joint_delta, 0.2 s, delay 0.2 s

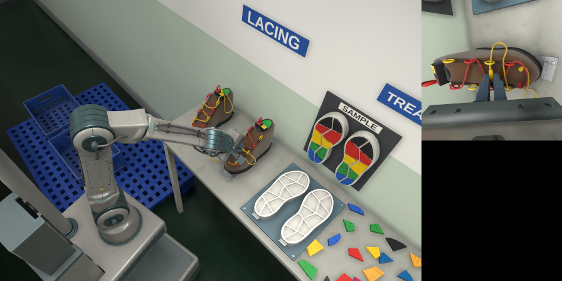R joints 27 3 -7 123 43 21 28, 503 -234 119, 63 -13 -76, -76 10 -64, 7. Torso joints 357. Camera -97 -545 1034, 49 36 -79, 59 -80 0

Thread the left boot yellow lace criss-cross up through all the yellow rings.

R496456482504258639388493
